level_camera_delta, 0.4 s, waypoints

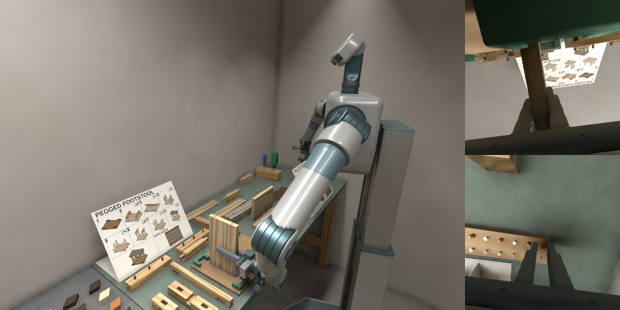R 552 763 1927, 0 100 0, 59 0 80, 20. L -41 707 939, -80 -2 60, -60 0 -80, 18. Base. Camera 823, 0 31 95, 100 -1 0

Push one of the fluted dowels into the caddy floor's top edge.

R500514499500500500500 L500501499499499499482 B500500500
